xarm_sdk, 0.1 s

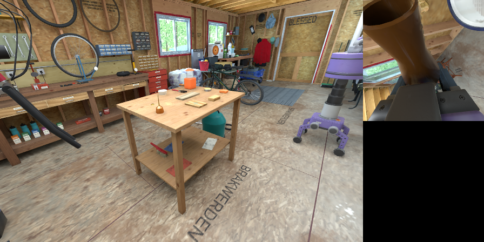R 717 391 964, 61 72 -34, -23 -25 -94, 64. Base. Camera 26 -2607 1289, -67 61 -42, 69 72 -5
arm.set_servo_cartesian([717.1, 391.4, 963.8, -109.6, 1.0, -40.3])
arm.set_gripper_position(575)
base.move(0.0, 0.0, 0.0)

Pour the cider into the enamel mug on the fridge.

arm.set_servo_cartesian([723.0, 373.3, 981.5, -113.5, -7.1, -39.6])
arm.set_gripper_position(487)
base.move(0.1, 0.1, 0.0)
